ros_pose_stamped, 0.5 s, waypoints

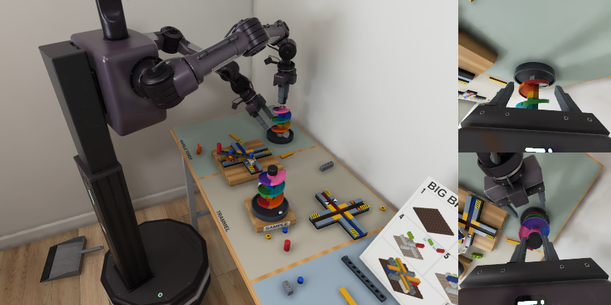R 643 -173 195, 0 0 -100, 97 26 0, 31. L 613 -123 72, 32 -56 -77, 87 50 0, 85. Base. Camera -289 -963 797, 50 63 -59, 77 -64 -2
right_pose: {position: {x: 0.6427, y: -0.1733, z: 0.1951}, orientation: {x: -0.609, y: -0.793, z: 0.000, w: 0.002}}
right_gripper: {position: 0.0312}
left_pose: {position: {x: 0.6135, y: -0.1234, z: 0.0718}, orientation: {x: 0.469, y: 0.814, z: -0.173, w: 0.296}}
left_gripper: {position: 0.0850}
base: {forward: 0.0000, left: 0.0000, turn_left: 0.000}

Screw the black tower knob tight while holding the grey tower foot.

right_pose: {position: {x: 0.6428, y: -0.1739, z: 0.1902}, orientation: {x: -0.609, y: -0.793, z: 0.000, w: 0.001}}
right_gripper: {position: 0.0216}
left_pose: {position: {x: 0.6156, y: -0.1279, z: 0.0656}, orientation: {x: 0.470, y: 0.814, z: -0.173, w: 0.296}}
base: {forward: -0.0001, left: 0.0000, turn_left: 0.000}
